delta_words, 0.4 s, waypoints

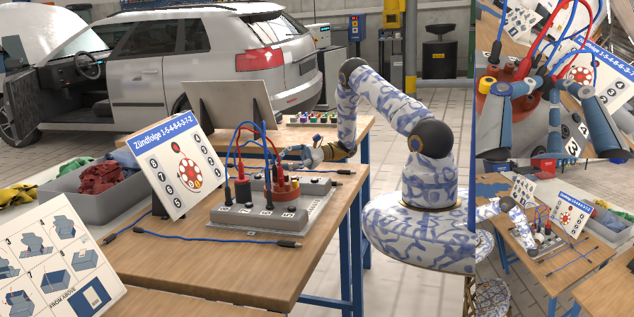R 98 538 1629, -94 3 -34, -34 -4 94, 17, tips 0 -30 145, 11 3 148, -6 4 146. Base. Camera 1496, -3 30 95, 100 9 0

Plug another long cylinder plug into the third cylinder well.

R right 15 up 67 away 24 tipaway 20 cw 3 tipright 16 open 31t500493501i514511499m482510500 B500500500
